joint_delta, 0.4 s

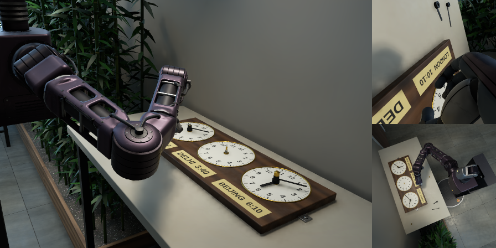R joints 32 67 -27 130 88 -71 -58, 397 -186 98, 44 -6 -89, -14 98 -14, 18, tips 14 18 91, 14 60 91, 5 37 62, -8 34 56, -18 33 50. Torso joints 641. Base. Camera -82 -966 474, 52 77 -36, 84 -55 3

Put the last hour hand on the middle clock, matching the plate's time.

R729395248558501439551499t500500500i500501500m500500500r500501499l500500500 T501
